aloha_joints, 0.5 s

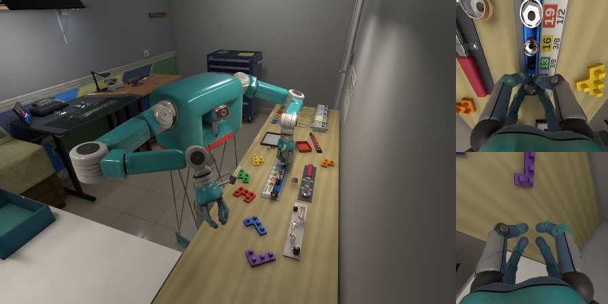R joints 35 87 -36 130 -118 77 -50, 424 -404 168, 45 -13 -88, 20 -95 24, 22, tips 0 -18 123, 17 0 123, 0 17 123, -18 0 123. L joints 59 48 -64 116 -108 92 -43, 383 180 67, 0 1 -100, -49 -87 0, 12, tips 0 9 122, 11 0 122, 0 -17 123, -14 0 123. Torso joints 470. Base. Camera 775 -812 745, -51 68 -52, 80 59 -2
[1.023, 0.842, -1.121, 2.025, -1.886, 1.598, -0.759, 0.10, 0.000, 0.009, 0.122, 0.011, 0.000, 0.122, 0.000, -0.017, 0.123, -0.014, 0.000, 0.123, 0.611, 1.526, -0.620, 2.267, -2.057, 1.342, -0.872, 0.17, 0.000, -0.018, 0.123, 0.017, 0.000, 0.123, 0.000, 0.017, 0.123, -0.018, 0.000, 0.123, 0.470, 0.000, 0.000, 0.000]

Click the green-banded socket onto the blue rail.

[1.024, 0.829, -1.127, 2.010, -1.891, 1.586, -0.796, 0.00, -0.001, -0.006, 0.112, -0.016, -0.004, 0.104, -0.002, 0.016, 0.098, 0.017, -0.004, 0.100, 0.610, 1.526, -0.620, 2.266, -2.057, 1.342, -0.872, 0.18, 0.000, -0.017, 0.123, 0.017, 0.000, 0.123, 0.000, 0.017, 0.123, -0.018, 0.000, 0.124, 0.470, 0.000, 0.000, 0.000]
